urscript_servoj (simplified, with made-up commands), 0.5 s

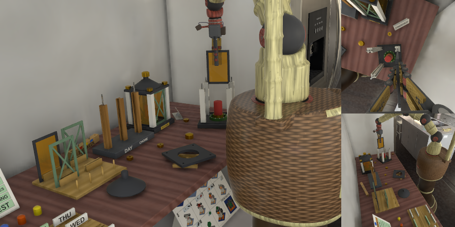R joints 43 44 19 56 0 61 112, 589 -521 288, 0 0 -100, 42 -91 0, 4. Torso joints 425. Base. Camera -476 1175 697, 60 -74 -31, -79 -61 -7
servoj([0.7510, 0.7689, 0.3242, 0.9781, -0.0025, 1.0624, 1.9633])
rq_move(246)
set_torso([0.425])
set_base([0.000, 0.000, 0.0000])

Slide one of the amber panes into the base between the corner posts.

servoj([0.7512, 0.8485, 0.3625, 0.9631, -0.0027, 0.9609, 1.9635])
rq_move(255)
set_base([0.000, 0.000, 0.0002])
